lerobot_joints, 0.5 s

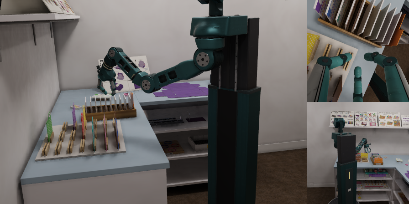R joints 79 60 70 9 -92 136, 173 -620 192, -29 -21 -94, -76 64 9, 34, tips 0 -26 153, 22 13 152, -22 13 153. Torso joints 579. Base. Camera 1224 872 603, -66 -71 -26, -73 69 -4
{"j1.pos": 78.7, "j2.pos": 60.0, "j3.pos": 69.9, "j4.pos": 9.0, "j5.pos": -91.6, "j6.pos": 136.3, "grip.pos": 23, "thumb_x.pos": 0.0, "thumb_y.pos": -25.5, "thumb_z.pos": 152.6, "index_x.pos": 22.1, "index_y.pos": 12.7, "index_z.pos": 152.2, "middle_x.pos": -21.9, "middle_y.pos": 12.7, "middle_z.pos": 152.7, "t1.pos": 579.2, "forward.pos": 0.0, "left.pos": 0.0, "turn_left.pos": 0.0}

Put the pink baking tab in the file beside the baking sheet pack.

{"j1.pos": 64.7, "j2.pos": 56.6, "j3.pos": 77.1, "j4.pos": -2.9, "j5.pos": -93.4, "j6.pos": 150.4, "grip.pos": 23, "thumb_x.pos": 0.0, "thumb_y.pos": -25.8, "thumb_z.pos": 152.7, "index_x.pos": 22.2, "index_y.pos": 12.7, "index_z.pos": 152.2, "middle_x.pos": -21.1, "middle_y.pos": 12.2, "middle_z.pos": 152.3, "t1.pos": 579.2, "forward.pos": 0.2, "left.pos": 0.0, "turn_left.pos": 0.0}
